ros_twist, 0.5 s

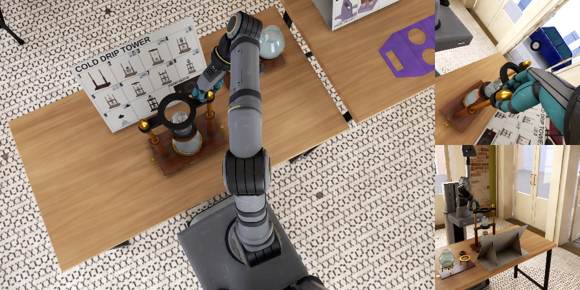R 451 -77 376, 0 0 -100, -10 99 0, 23, tips 13 23 105, 18 59 105, 4 58 105. Base. Camera 136 74 1210, 21 -12 -97, -48 -88 0

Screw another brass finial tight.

twist: {linear: {x: 0.000, y: 0.002, z: 0.000}, angular: {x: 0.00, y: 0.00, z: -1.37}}
gripper: {position: 0.003}
thumb: {thumb_x: 0.004, thumb_y: 0.046, thumb_z: -0.020}
index: {index_x: -0.002, index_y: -0.037, index_z: -0.010}
middle: {middle_x: 0.000, middle_y: -0.022, middle_z: -0.007}
cmd_vel: {linear: {x: 0.000, y: 0.000}, angular: {z: 0.000}}
